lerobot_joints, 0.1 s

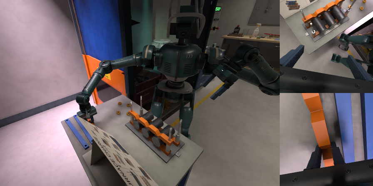R joints 69 67 -90 67 90 -69 -58, 459 -527 732, 0 -1 -100, 85 -52 0, 25. L joints 70 56 -37 125 108 -97 -9, 357 163 1049, 9 -48 -87, -98 -20 0, 110. Torso joints 325. Base. Camera 969 -3 1369, -81 -25 -52, -29 96 -2
{"right_j1.pos": 68.8, "right_j2.pos": 66.9, "right_j3.pos": -90.1, "right_j4.pos": 67.1, "right_j5.pos": 89.6, "right_j6.pos": -68.9, "right_j7.pos": -58.1, "right_grip.pos": 23, "left_j1.pos": 69.8, "left_j2.pos": 55.9, "left_j3.pos": -36.9, "left_j4.pos": 124.9, "left_j5.pos": 107.9, "left_j6.pos": -96.8, "left_j7.pos": -8.8, "left_grip.pos": 100, "t1.pos": 325.0, "forward.pos": 0.0, "left.pos": 0.0, "turn_left.pos": 0.0}

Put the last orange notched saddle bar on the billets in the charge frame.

{"right_j1.pos": 69.3, "right_j2.pos": 67.4, "right_j3.pos": -89.9, "right_j4.pos": 67.7, "right_j5.pos": 89.5, "right_j6.pos": -69.8, "right_j7.pos": -57.9, "right_grip.pos": 0, "left_j1.pos": 69.9, "left_j2.pos": 55.4, "left_j3.pos": -37.1, "left_j4.pos": 124.6, "left_j5.pos": 107.8, "left_j6.pos": -96.9, "left_j7.pos": -9.3, "left_grip.pos": 100, "t1.pos": 325.2, "forward.pos": 0.1, "left.pos": 0.0, "turn_left.pos": 0.0}
